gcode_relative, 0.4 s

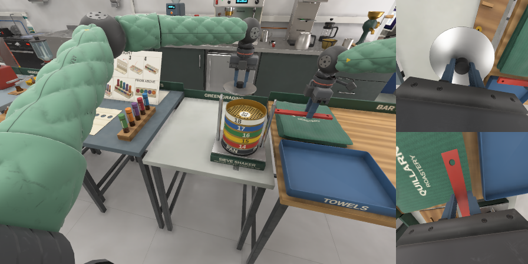R 880 -132 176, 0 0 -100, -99 -17 0, 25. L 910 167 242, 1 1 -100, 10 -100 0, 31. Camera 145 36 553, 72 32 -62, 41 -91 0

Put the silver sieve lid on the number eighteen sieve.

T1 G91 G1 X-0.3 Y-0.5 Z0.2 A0.0 B0.0 C0.0 S0.5
T2 G91 G1 X-90.6 Y-40.1 Z29.0 A0.0 B0.1 C3.0 S0.0
